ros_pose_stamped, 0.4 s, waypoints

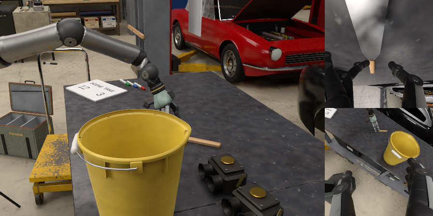R 438 -84 415, 37 66 -65, 93 -19 32, 126, tips 0 -75 145, 23 74 147, 0 74 147, -23 74 147. L 677 614 58, 50 3 -87, -7 100 0, 43, tips 0 32 145, 23 -103 129, 0 -29 147, -23 -103 129. Camera 1195 -475 639, -43 81 -39, 88 47 -1
right_pose: {position: {x: 0.4384, y: -0.0841, z: 0.4155}, orientation: {x: -0.663, y: -0.623, z: -0.396, w: 0.127}}
right_gripper: {position: 0.1261}
right_thumb: {thumb_x: 0.0000, thumb_y: -0.0753, thumb_z: 0.1451}
right_index: {index_x: 0.0230, index_y: 0.0736, index_z: 0.1467}
right_middle: {middle_x: 0.0000, middle_y: 0.0736, middle_z: 0.1467}
right_ring: {ring_x: -0.0230, ring_y: 0.0736, ring_z: 0.1467}
left_pose: {position: {x: 0.6773, y: 0.6142, z: 0.0577}, orientation: {x: -0.033, y: 0.965, z: 0.009, w: 0.259}}
left_gripper: {position: 0.0434}
left_thumb: {thumb_x: 0.0000, thumb_y: 0.0317, thumb_z: 0.1449}
left_index: {index_x: 0.0230, index_y: -0.1026, index_z: 0.1289}
left_middle: {middle_x: 0.0000, middle_y: -0.0294, middle_z: 0.1465}
left_ring: {ring_x: -0.0230, ring_y: -0.1026, ring_z: 0.1288}

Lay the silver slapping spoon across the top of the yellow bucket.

right_pose: {position: {x: 0.4395, y: -0.0845, z: 0.4149}, orientation: {x: -0.663, y: -0.623, z: -0.396, w: 0.128}}
left_pose: {position: {x: 0.7541, y: 0.5946, z: 0.0526}, orientation: {x: -0.032, y: 0.965, z: 0.009, w: 0.259}}
left_gripper: {position: 0.0443}
left_thumb: {thumb_x: 0.0000, thumb_y: 0.0316, thumb_z: 0.1451}
left_index: {index_x: 0.0230, index_y: -0.1035, index_z: 0.1292}
left_middle: {middle_x: 0.0000, middle_y: -0.0295, middle_z: 0.1460}
left_ring: {ring_x: -0.0230, ring_y: -0.1035, ring_z: 0.1292}
